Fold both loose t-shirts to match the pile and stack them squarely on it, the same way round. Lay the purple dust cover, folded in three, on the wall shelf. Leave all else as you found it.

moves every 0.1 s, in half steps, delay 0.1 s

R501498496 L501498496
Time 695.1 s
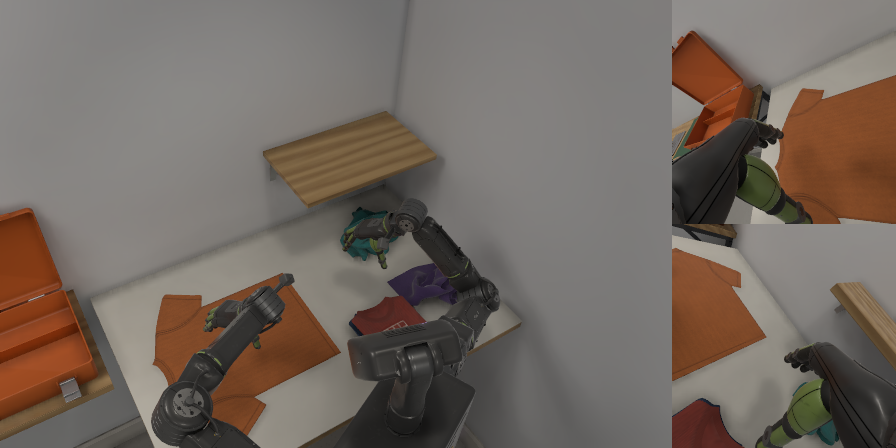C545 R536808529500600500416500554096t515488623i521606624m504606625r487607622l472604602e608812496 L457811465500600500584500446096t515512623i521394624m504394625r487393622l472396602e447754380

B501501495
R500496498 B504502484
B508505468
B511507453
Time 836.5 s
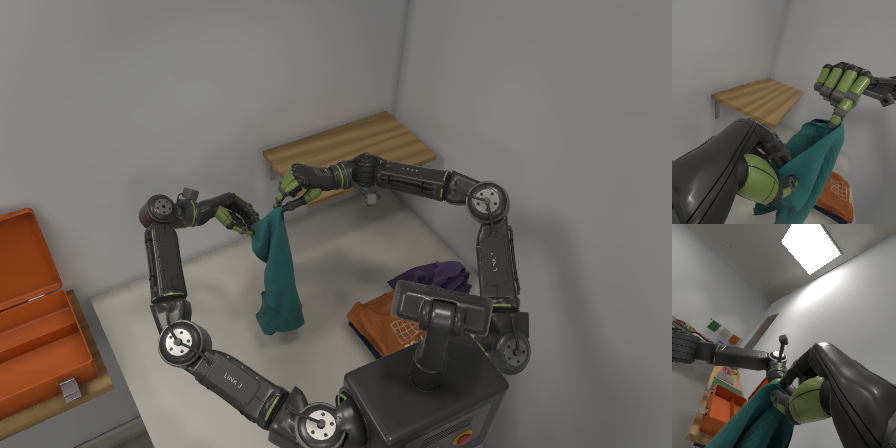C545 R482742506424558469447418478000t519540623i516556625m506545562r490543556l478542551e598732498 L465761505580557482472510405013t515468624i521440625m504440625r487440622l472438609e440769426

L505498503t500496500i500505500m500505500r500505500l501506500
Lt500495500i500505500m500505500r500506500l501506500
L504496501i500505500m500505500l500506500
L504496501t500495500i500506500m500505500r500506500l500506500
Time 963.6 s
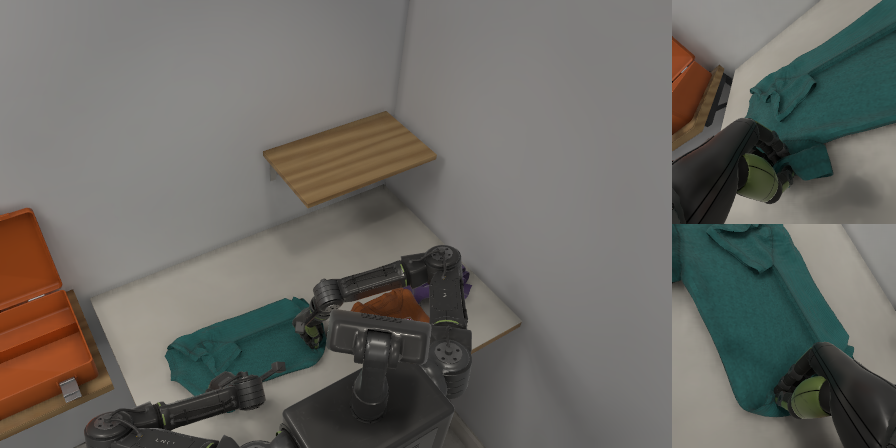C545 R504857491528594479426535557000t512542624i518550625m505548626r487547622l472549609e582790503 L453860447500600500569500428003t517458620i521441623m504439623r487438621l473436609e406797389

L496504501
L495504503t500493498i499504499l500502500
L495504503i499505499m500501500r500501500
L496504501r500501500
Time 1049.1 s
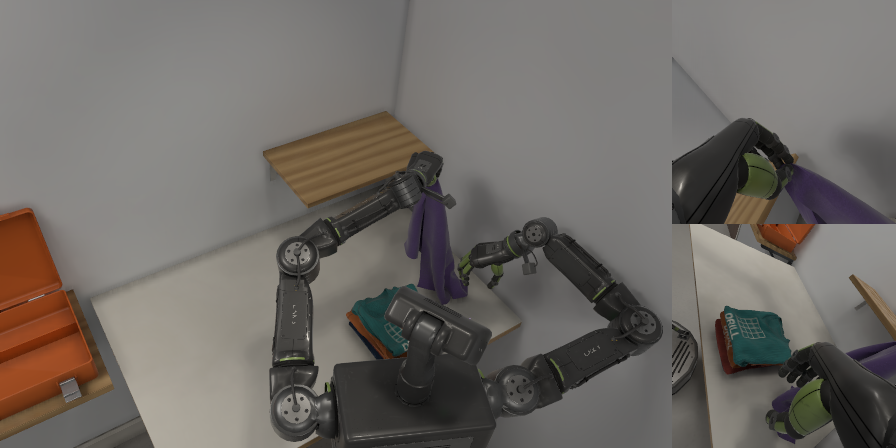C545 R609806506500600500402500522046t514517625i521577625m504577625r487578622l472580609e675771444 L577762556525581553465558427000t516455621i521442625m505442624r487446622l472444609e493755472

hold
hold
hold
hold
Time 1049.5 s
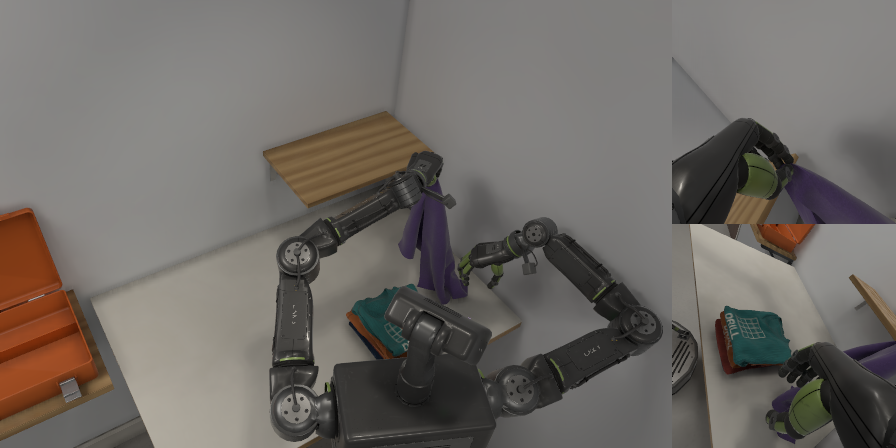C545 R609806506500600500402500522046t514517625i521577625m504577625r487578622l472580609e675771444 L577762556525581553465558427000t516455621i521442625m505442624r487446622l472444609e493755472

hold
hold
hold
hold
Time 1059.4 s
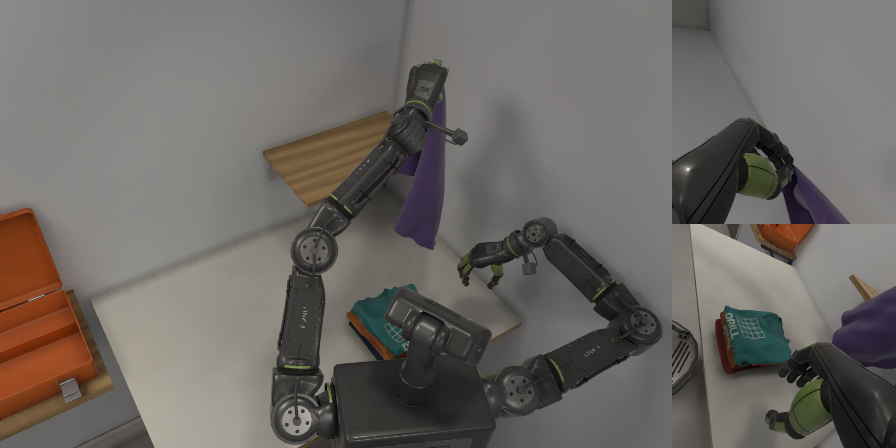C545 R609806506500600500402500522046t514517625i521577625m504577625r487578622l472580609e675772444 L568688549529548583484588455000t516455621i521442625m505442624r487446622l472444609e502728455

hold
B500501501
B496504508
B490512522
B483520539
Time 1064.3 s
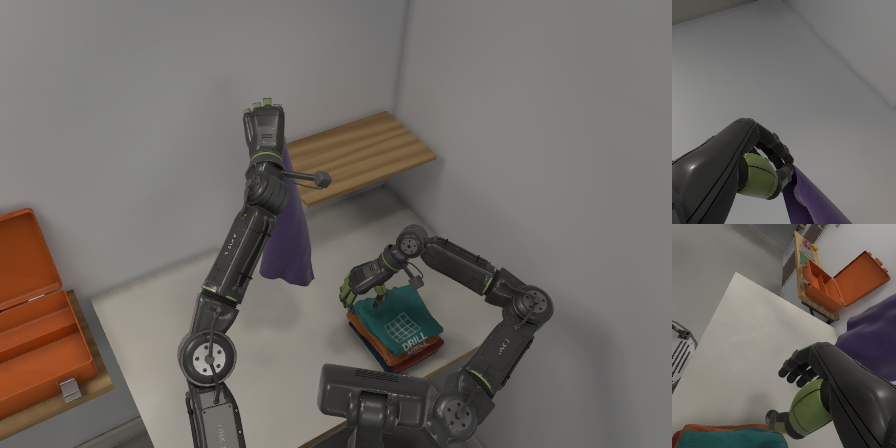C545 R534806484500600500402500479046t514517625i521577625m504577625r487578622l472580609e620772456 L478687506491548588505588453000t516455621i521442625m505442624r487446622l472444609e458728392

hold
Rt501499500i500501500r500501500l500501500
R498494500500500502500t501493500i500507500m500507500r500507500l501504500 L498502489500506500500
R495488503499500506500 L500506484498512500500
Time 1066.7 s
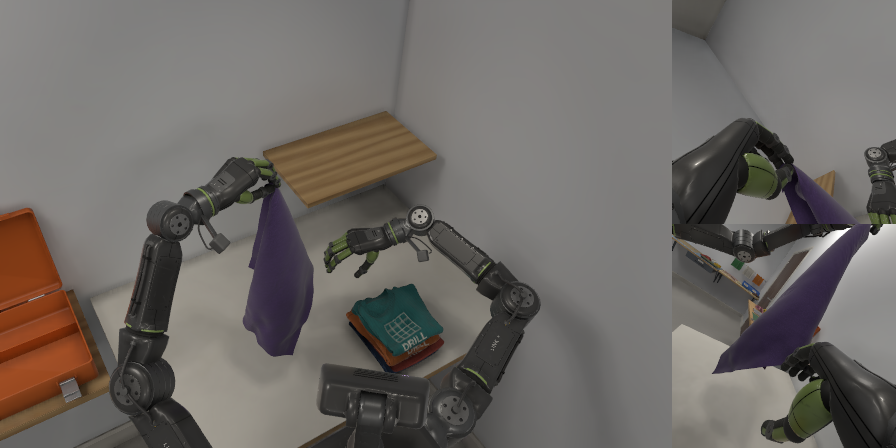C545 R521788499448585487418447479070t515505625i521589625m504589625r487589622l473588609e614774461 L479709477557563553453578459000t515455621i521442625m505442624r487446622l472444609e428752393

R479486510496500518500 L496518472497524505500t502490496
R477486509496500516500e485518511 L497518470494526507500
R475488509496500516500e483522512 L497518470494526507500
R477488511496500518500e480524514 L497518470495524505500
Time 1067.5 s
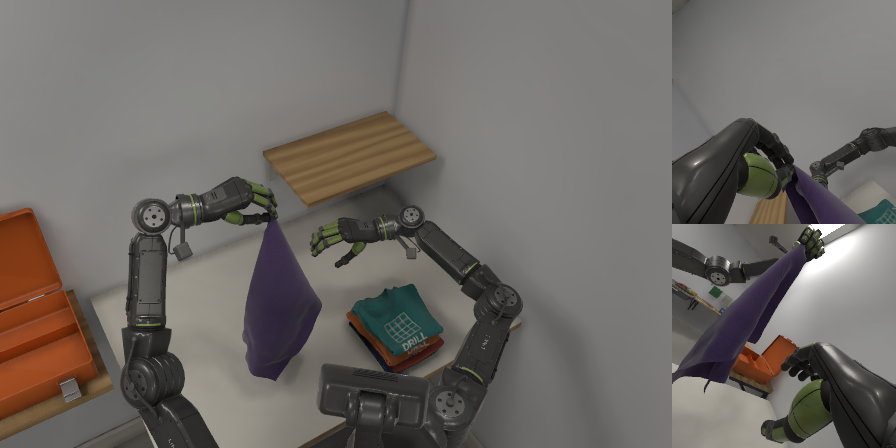C545 R511783505430569482433428483070t515505625i521589625m504589625r487589622l472592608e607782466 L478718466567570526435572475000t515455621i521443625m504443624r487446622l472444609e432753396

Re493510503 L499504487t502489495i500510496m500503499r500501500l500501500
R499496498 L500500492t502488495
L499498496500502500500
hold
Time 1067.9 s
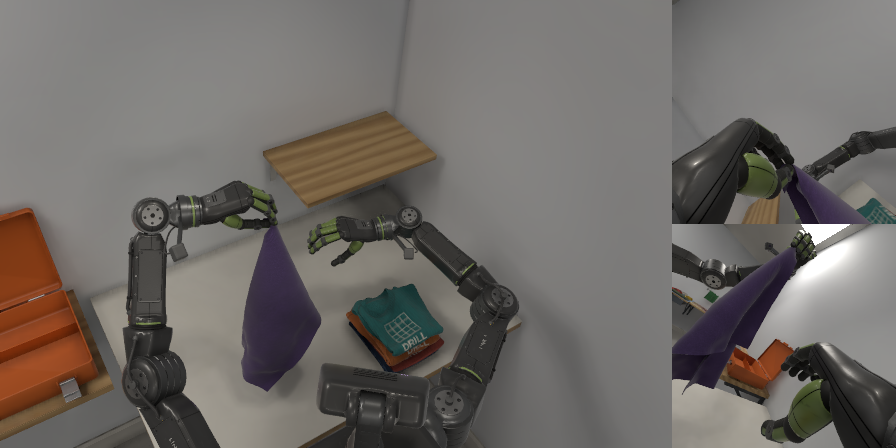C545 R510782505428567481435426483070t515505625i521589625m504589625r487589622l472592608e606783466 L478719464567571523433571477000t515455622i522443625m504443624r487447622l472444609e432753397

L499498496500500500500
hold
hold
hold
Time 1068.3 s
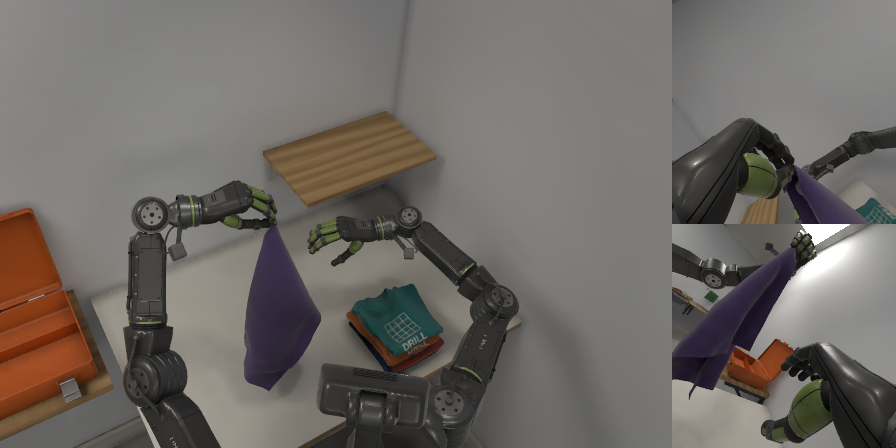C545 R510782505428567481435426483070t515505625i521589625m504589625r487589622l472592608e606783466 L478719464567571523433571477000t515455622i522443625m504443624r487447622l472445609e433753397

hold
R499498496
hold
hold
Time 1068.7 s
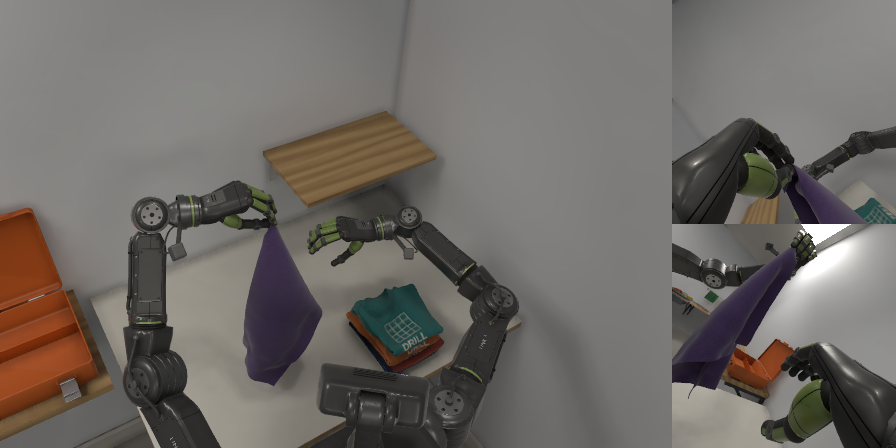C545 R510783505428567481435426483070t515505625i521589625m504589625r487589622l472592608e606783466 L478719464567571523433571476000t515455622i522443625m504443624r487447622l472445609e433753397

hold
hold
hold
hold
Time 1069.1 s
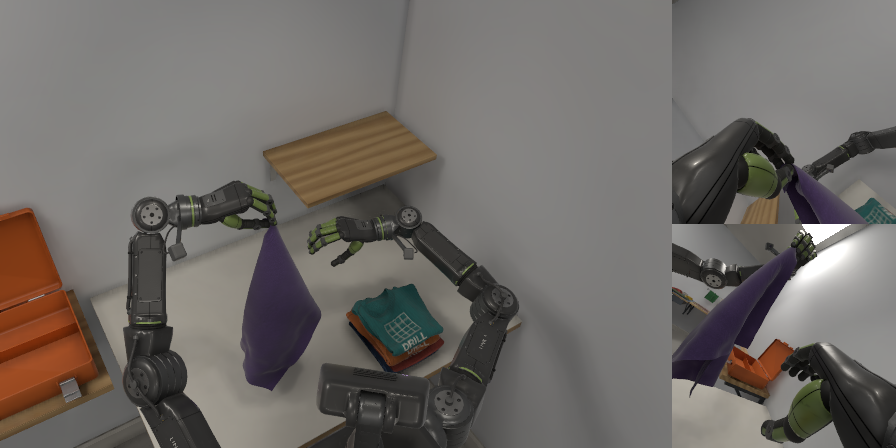C545 R510783505428567481435426483070t515505625i521589625m504589625r487589622l472592608e606783466 L478719464567571523433571476000t515455622i522443625m504443624r487447622l472445609e433753397

hold
hold
hold
hold
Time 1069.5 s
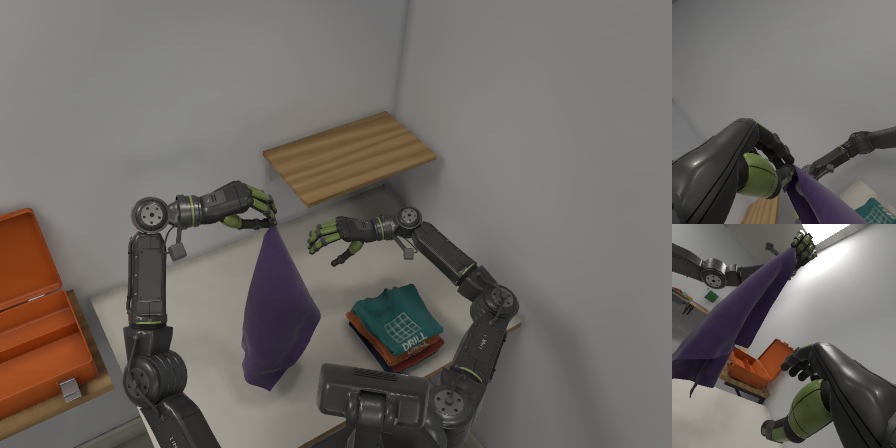C545 R510783505428567481435426483070t515505625i521589625m504589625r487589622l472592608e606783466 L478719464567571523433571477000t515455622i522443625m504443624r487447622l472445609e433753397

hold
hold
hold
hold
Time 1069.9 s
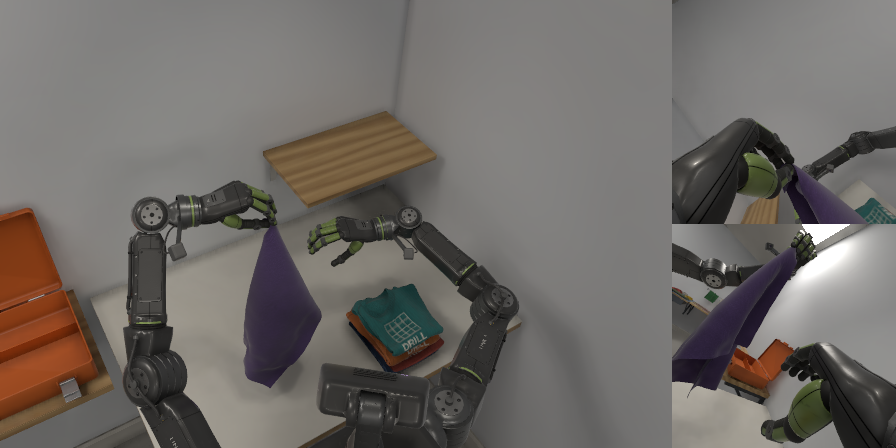C545 R510783505428567481435426483070t515505625i521589625m504589625r487589622l472592608e606783466 L478719464567571523433571477000t515455622i522443625m504443624r487447622l472445609e433753397

hold
hold
hold
hold
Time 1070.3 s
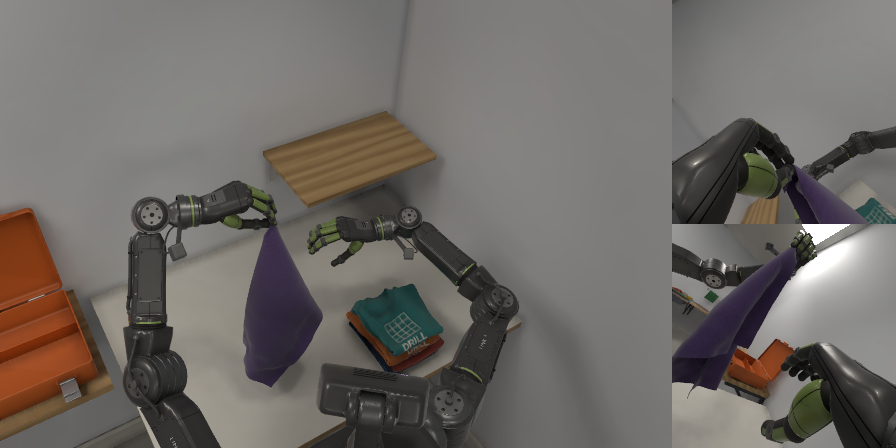C545 R510783505428567481435426483070t515505625i521589625m504589625r487589622l472592608e606783466 L478719464567571523433571477000t515455622i522443625m504443624r487447622l472445609e433753397

hold
hold
hold
hold
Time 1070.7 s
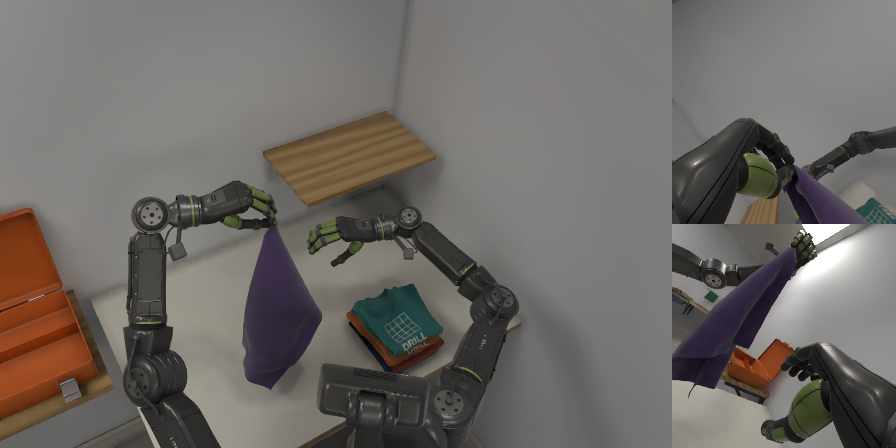C545 R510783505428567481435426483070t515505625i521589625m504589625r487589622l472592608e606783466 L478719464567571523433571477000t515455622i522443625m504443624r487447622l472445609e433753397

hold
hold
hold
hold
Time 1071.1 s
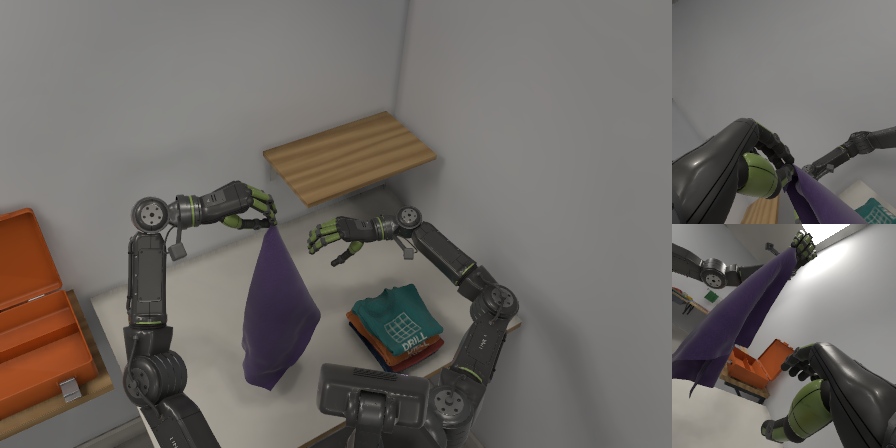C545 R510783505428567481435426483070t515505625i521589625m504589625r487589622l472592608e606783466 L478719464567571523433571477000t515455622i522443625m504443624r487447622l472445609e433753397

hold
hold
hold
hold
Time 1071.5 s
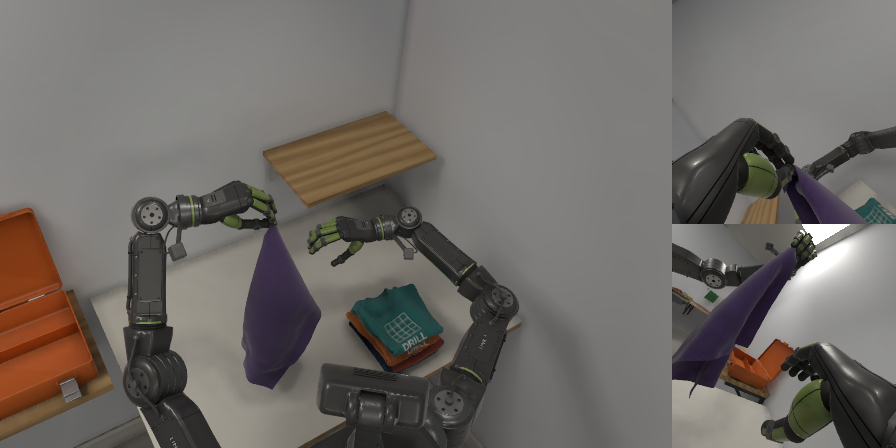C545 R510783505428567481435426483070t515505625i521589625m504589625r487589622l472592608e606783466 L478719464567571523433571477000t515455622i522443625m504443624r487447622l472445609e433753397

hold
hold
R487494495499498496500t500503500i500497500m500496500r500496500l500497501
R475492494499496494500t500510500i500490500m500495500r500495500l500495501
R462490495500494490500i500495500m500495500r500495500l500495501e457500519 L499498496
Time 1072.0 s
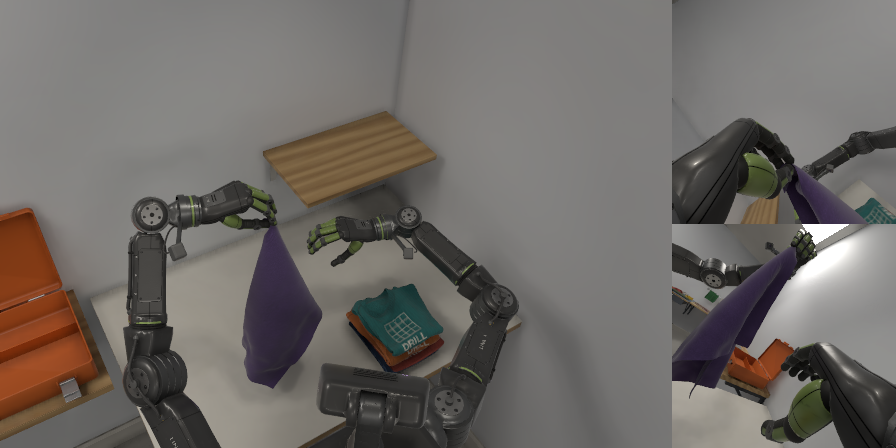C545 R508782505430568480434427483067t515506625i521588625m504587625r487588622l472590609e604783468 L478719464567571523433571477000t515455622i522443625m504443624r487447622l472445609e433753397

R454488494499494485500t500503500i500495500m500495500r500495500l500496500e446502522
R451488491500492484500t500502500i500497500m500495500r500495500l500496500e439496523
R451486489500492484500i500498500m500499500l500496500e440492521
R452488487500492484500t500509499i500495500m500499500e438490519
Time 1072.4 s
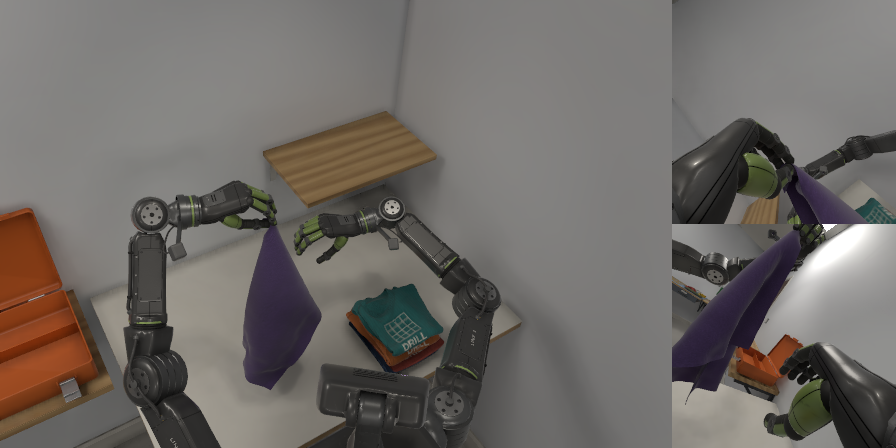C545 R499781504439575476428434479053t515513625i521581626m504581625r487581622l472584610e592782472 L478719464567571523433571477000t515455622i522443625m504443624r487447622l472445609e433753397

R455488483500492484500t500502500i500498500m500499500
R455490481500492484500t500509499i500494500m500495500
R457492482500492484500t500497500i500501500m500498500
R457492480499492485500i500502500
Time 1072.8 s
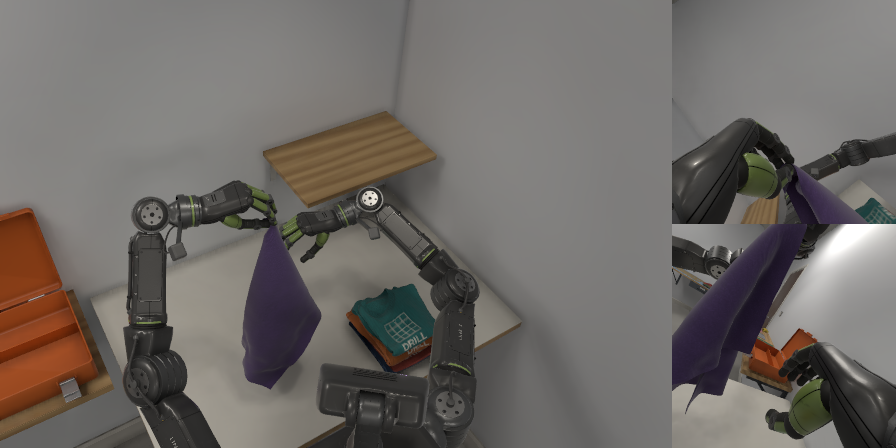C545 R489779501450582472421444475043t515519624i521576626m504579625r487580622l472582610e580778475 L478719464567571523433571477000t515455622i522443625m504443624r487447622l472445609e433753397

R458492476499492485500t500499500i500498500m500496500r500495500l500497500
R459492474500490484500t500506500i500495500m500498500l500495500
R459494472502488482500t500503500i500496500m500496500l500497500
R460494470502488482500t500506499i500497499l500498500
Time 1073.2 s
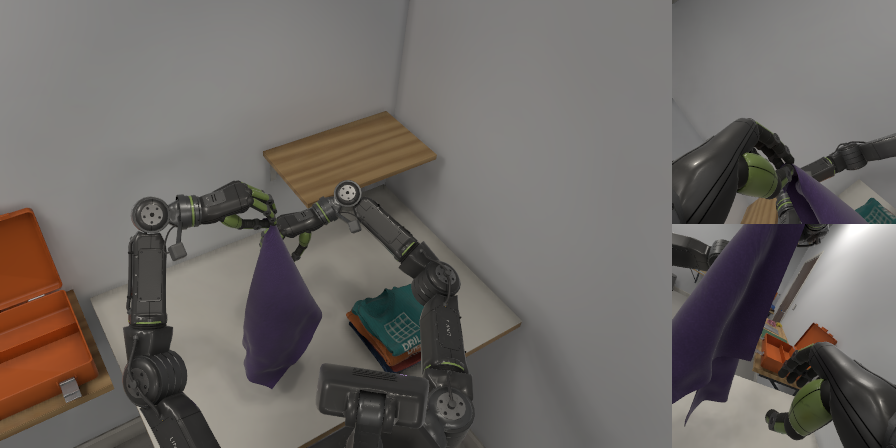C545 R482779497461586469418452470043t515518624i521575626m504576625r487577622l472579610e571774475 L478719464567571523433571476000t515455622i522443625m504443624r487447622l472445609e433753397

R463494467502488482500t500499500i500501500
R465494465502488484500i500501500
R467496466502488484500
R474496469501490486500
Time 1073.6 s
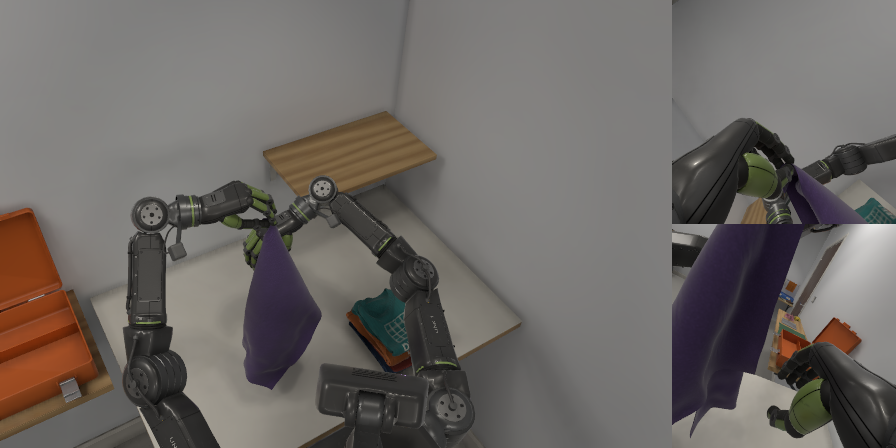C545 R474778490476591466415463462038t515521624i521574625m504574625r487575622l472577610e558769474 L478719464567571523433571476000t515455622i522443625m504443624r487447622l472445609e433753397

R481496475500492490500e462480487
R491496484499494494500
R501498488497498495500
R508498485497498493500
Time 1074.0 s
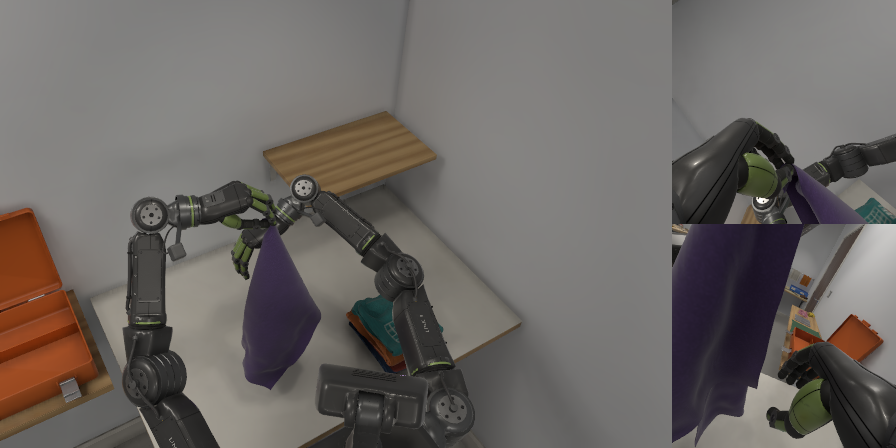C545 R470778485486593465415471456040t515520624i521574625m504574625r487575622l472577610e550765471 L478719464567571523433571477000t515455622i522443625m504443624r487447622l472445609e433753397

R510498484496498491500
R506496481496496491500
R506498481496496491500
R506498483496498493500
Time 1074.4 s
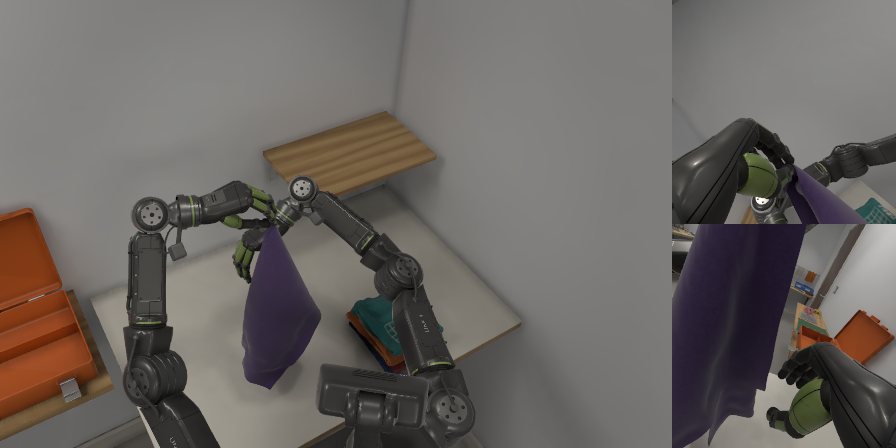C545 R471778483492592462414474455040t515520624i521574625m504574625r487575622l472577610e549765471 L478719464567571523433571477000t515455622i522443625m504443624r487447622l472445609e433753397

R505498487497498495500
hold
hold
hold
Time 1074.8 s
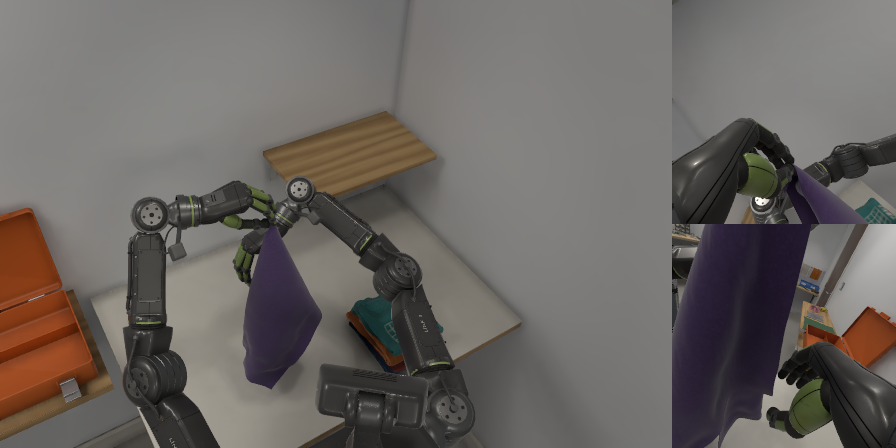C545 R472778481496592460414477455040t515520624i521574625m504574625r487575622l472577610e549765471 L478719464567571523433571477000t515455622i522443625m504443624r487447622l472445609e433753397

hold
hold
R503500497
hold
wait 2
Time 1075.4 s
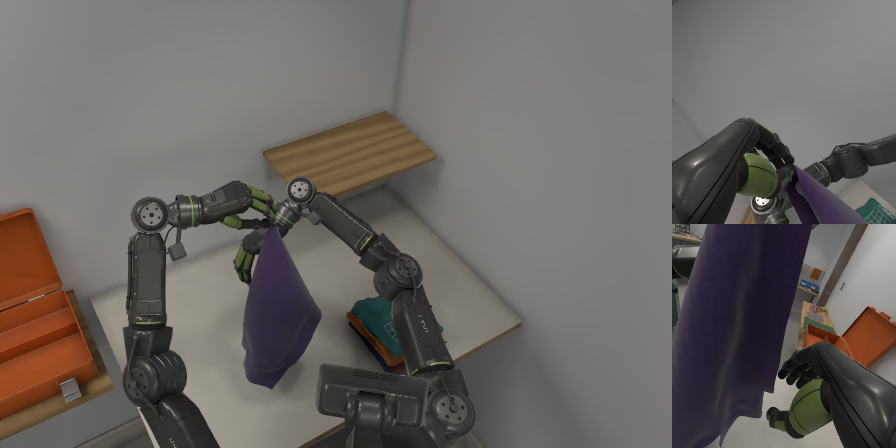C545 R473778481496592460414477455040t515520624i521574625m504574625r487575622l472577610e549765471 L478719464567571523433571477000t515455622i522443625m504443624r487447622l472445609e433753397

R501498494
R502498490
R505498487
R508500485500500498500
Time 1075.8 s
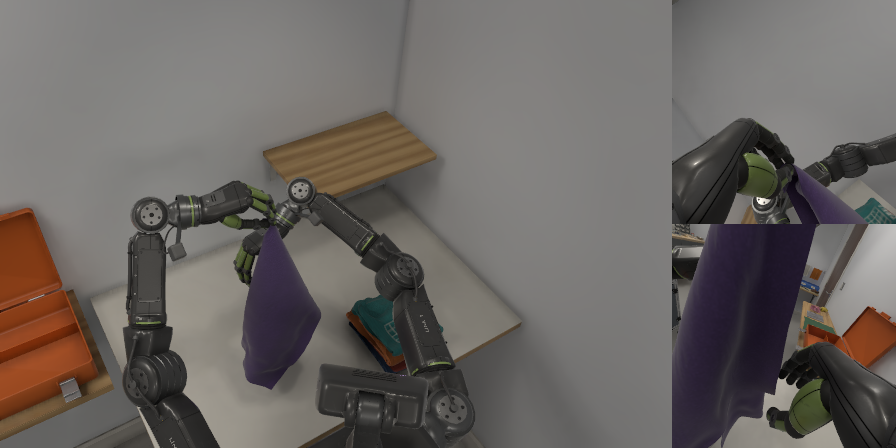C545 R473778480496592460414477455040t515520624i521574625m504574625r487575622l472577610e550765471 L478719464567571523433571477000t515455622i522443625m504443624r487447622l472445609e433753397

R509500486
R509500486
R507500487
R509500488
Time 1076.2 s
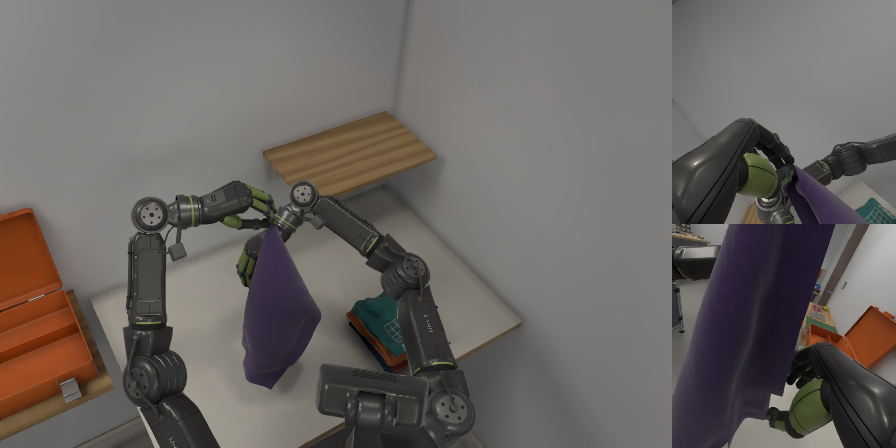C545 R475778477497592460414478455040t515520624i521574625m504574625r487575622l472577610e554766472 L478719464567571523433571477000t515455622i522443625m504443624r487447622l472445609e433753397

R511500488
R511500488
R510498492
R508498494
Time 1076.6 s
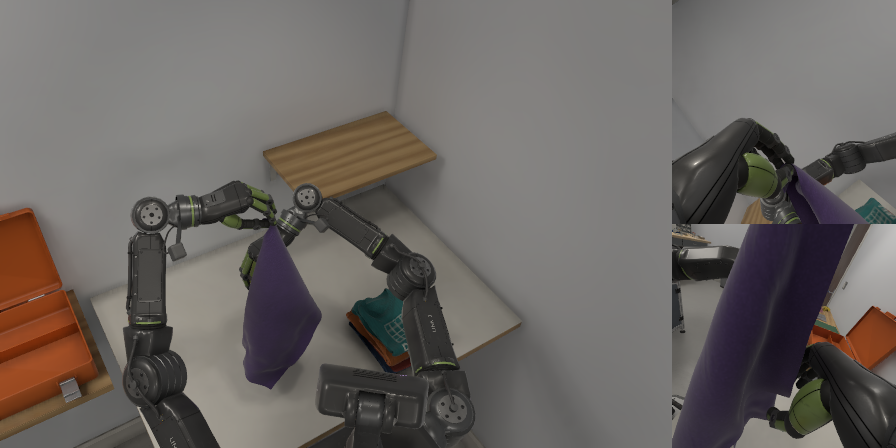C545 R477779476497592460414478455040t515520624i521574625m504574625r487575622l472577610e557767473 L478719464567571523433571477000t515455622i522443625m504443624r487447622l472445609e433753397

hold
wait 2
Rt500504500i500495500m500495500r500495500l500496500
R499500496
Rt500504500i500495500m500495500r500495500
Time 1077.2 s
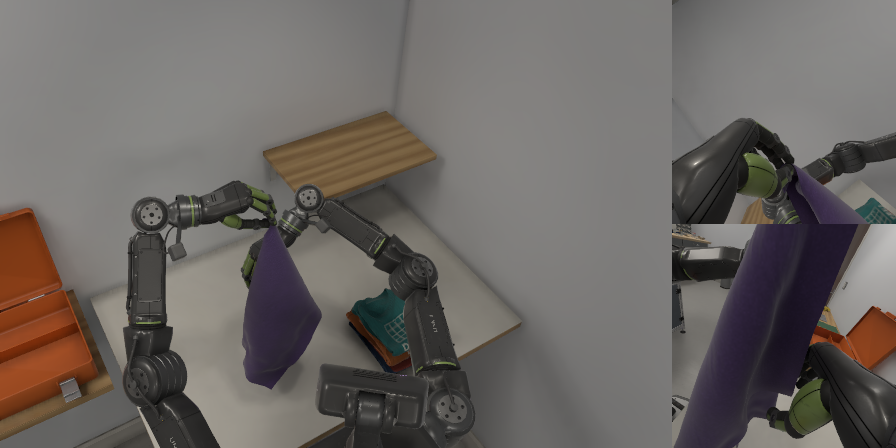C545 R478779475497592460414477455038t515520624i521573625m504573625r487574622l472577610e558767473 L478719464567571523433571477000t515455622i522443625m504443624r487447622l472445609e433753397

Rt500504500i500495500m500495500r500495500l500496500
Ri500495500m500495500r500495500l500496500
Rt500504500i500495500m500495500r500495500l500496500
Rt500504500i500495500m500495500r500495500l500495500
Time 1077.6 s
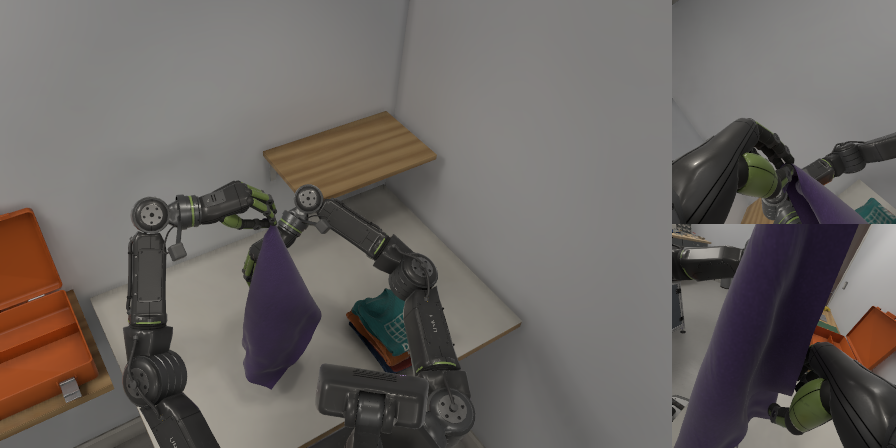C545 R477779475497592460414478455025t515526624i521566625m504566625r487567622l472571610e558767473 L478719464567571523433571477000t515455622i522443625m504443624r487447622l472445609e433753397

Rt500504500i500495500m500495500r500495500l500495500
Rt500504500i500495500m500495500r500495500l500494500
Rt500504500i500495500m500495500r500495500l500494500
Rt500504500i500495500m500495500r500495500l500494500
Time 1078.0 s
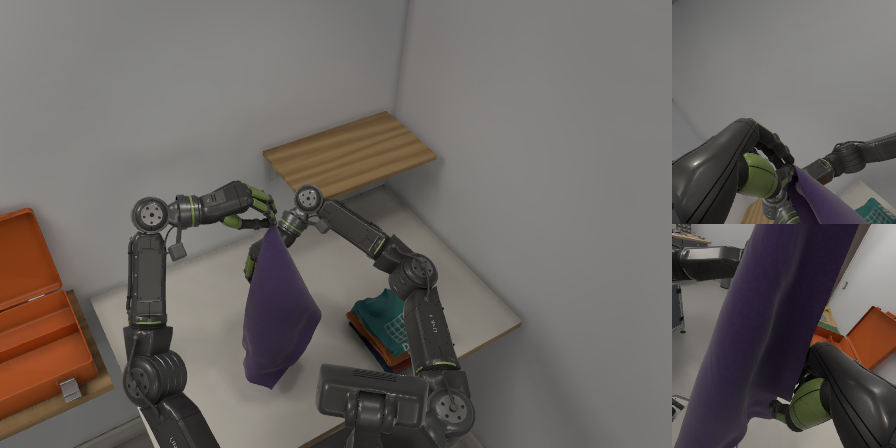C545 R477779475497592460414478455016t515530624i521561626m504560625r487561622l472565610e558767473 L478719464567571523433571477000t515455622i522443625m504443624r487447622l472445609e433753397

Rt500504500i500494500m500495500r500495500l500494500
Rt500504500i500494500m500495500r500495500l501494500
Rt500504500i500494500m500495500r500495500l501494500
Rt500504500i500494499m500495500r500495500l500494499
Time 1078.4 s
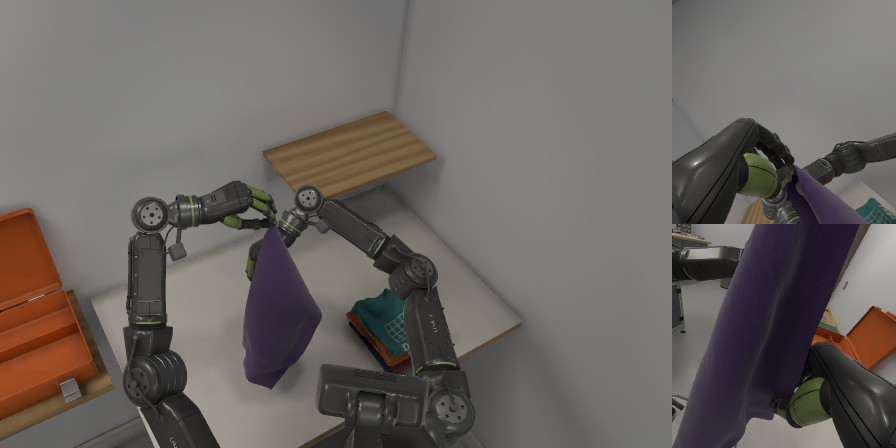C545 R477779475497592460414478455004t515535624i521553626m504554626r487555622l472557610e558767473 L478719464567571523433571477000t515455622i522443625m504443624r487447622l472445609e433753397

Rt499505500i500494498m500495500r500495500l500494499
Rt499505500m500495500r500494500l500495500
Rt500506500r500496500
Rt500504499i499499500m500498499
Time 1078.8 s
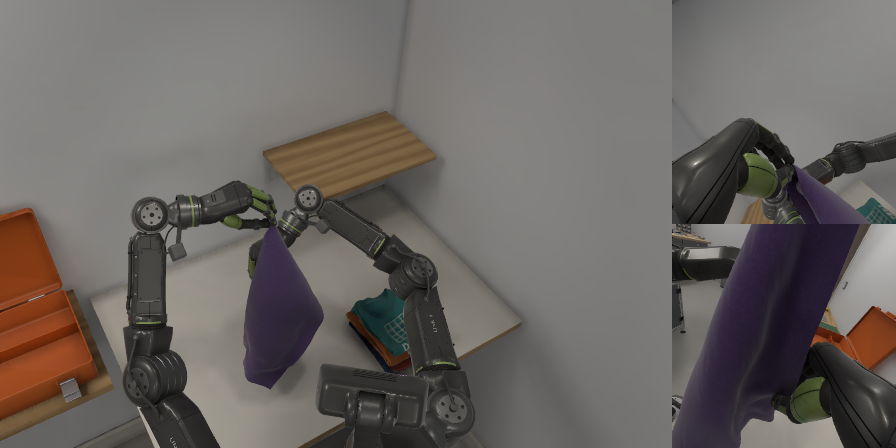C545 R477779475497592460414478455000t515537625i522550625m504549626r487548622l472550609e558767473 L478719464567571523433571477000t515455622i522443625m504443624r487447622l472445609e433753397

Rt501512496i499494498m500496498
Rt502520492i499489496m501493496
Rt503524490i499487494m501492496
Ri498487495
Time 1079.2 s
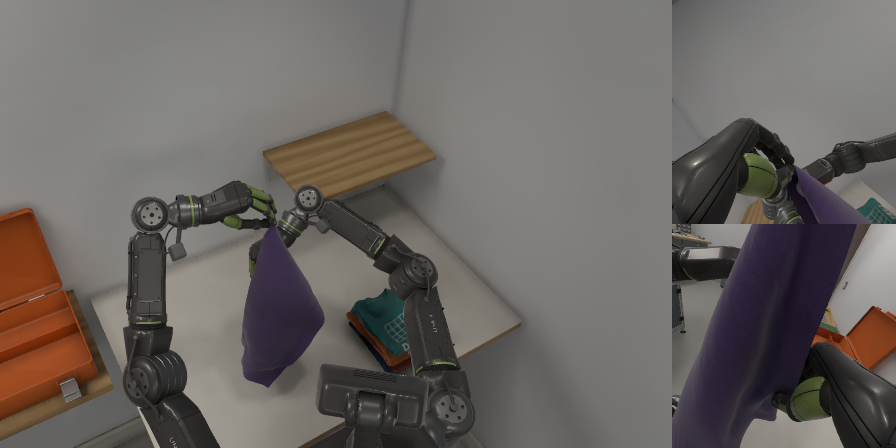C545 R477779475497592460414478455000t515538625i522550626m504548626r487547622l472549610e558767473 L478719464567571523433571477000t515455622i522443625m504443624r487447622l472445609e433753397

R499498496
R497500493
R497500493t502522491
R497500495
